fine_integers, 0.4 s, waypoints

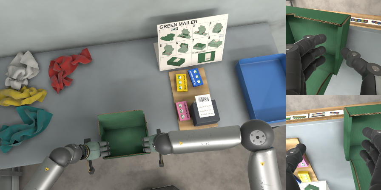R 493 7 135, 14 0 -99, 4 100 1, 100, tips 0 -60 145, 23 57 147, 0 58 146, -23 57 147. L 512 267 101, 12 -38 -92, 8 93 -37, 26, tips 0 23 145, 23 -21 147, 0 -21 146, -23 -21 147. Base. Camera 349 106 1302, 31 -6 -95, -17 -99 0
49290,693,13465,603,30006,65,10025,0,-5965,14491,2303,5717,14710,0,5830,14632,-2303,5731,14702,51187,26687,10149,777,29529,-5750,2610,0,2253,14472,2303,-2101,14657,0,-2127,14640,-2303,-2101,14698,0,0,0

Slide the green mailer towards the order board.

49248,-1224,12891,600,30039,-9,10012,0,-5937,14545,2303,5684,14696,0,5840,14623,-2303,5770,14696,51186,26782,7961,769,29507,-5859,2194,0,1853,14372,2303,-1901,14657,0,-1927,14640,-2303,-1801,14598,-1,15,4
